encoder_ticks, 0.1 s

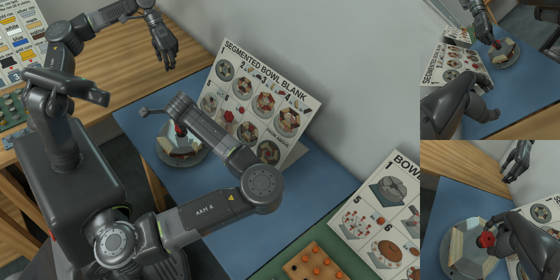R joints 108 20 -86 116 78 -64 44, 384 84 119, 0 0 -100, 53 85 0, 14, tips -1 26 125, 30 67 125, 7 44 69, -10 41 63, -21 40 56. L joints 116 61 -96 76 131 -92 -71, 487 345 164, 0 1 -100, 1 100 1, 48, tips 15 -15 125, 23 -78 126, 6 -79 126, -10 -40 66, -21 -39 60. Torso joints 212. Base. Camera 59 -530 931, 36 50 -79, 80 -59 -1
3278,2276,1069,3368,2932,1319,2552,14,-1,26,125,30,67,125,7,44,69,-10,41,63,-21,40,56,3369,2745,958,2910,3542,1000,1240,48,15,-15,125,23,-78,126,6,-79,126,-10,-40,66,-21,-39,60,212,0,0,2048

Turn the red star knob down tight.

3279,2275,1069,3369,2932,1318,2553,3,14,34,122,21,60,122,7,44,70,-10,41,62,-21,40,56,3369,2745,958,2911,3542,1001,1240,48,15,-16,125,23,-78,126,6,-79,126,-10,-40,66,-21,-39,59,212,0,0,2048
